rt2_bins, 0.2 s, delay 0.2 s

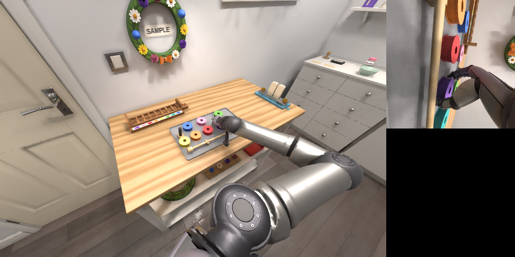R 310 -561 20, 1 -66 -75, 100 1 1, 51, tips 13 8 105, 20 72 106, 5 71 105, -8 34 55. Base. Head -50 45. Camera 101 -65 517, 45 -54 -71, -77 -64 0

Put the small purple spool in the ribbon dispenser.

0 129 128 139 128 128 128 145 128 128 128 128 127 129 128 128 128 128 128 127 128 128 128 128 128
